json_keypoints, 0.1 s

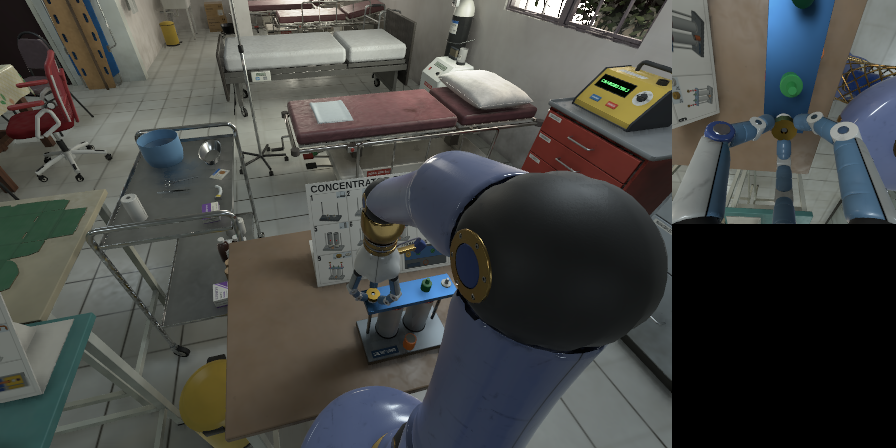R 374 -31 197, -1 0 -100, -92 39 1, 25, tips 0 -21 146, 18 11 146, -17 10 145. Base. Camera 21 132 760, 71 -16 -69, -23 -97 0
{"arm": {"points": [374.9, -30.9, 316.7, 394.6, -39.5, 196.5, 353.2, -22.1, 196.9], "thumb": [0.0, -20.6, 145.6], "index": [18.1, 10.5, 145.8], "middle": [-17.1, 9.8, 145.4]}, "base": [0.0, 0.0, 0.000]}

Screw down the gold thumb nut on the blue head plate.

{"arm": {"points": [374.8, -31.2, 317.4, 384.2, -41.5, 197.3, 363.6, -20.0, 197.5], "thumb": [0.0, -14.1, 142.8], "index": [9.0, 5.1, 141.6], "middle": [-9.3, 5.0, 141.5]}, "base": [-0.1, 0.1, 0.000]}
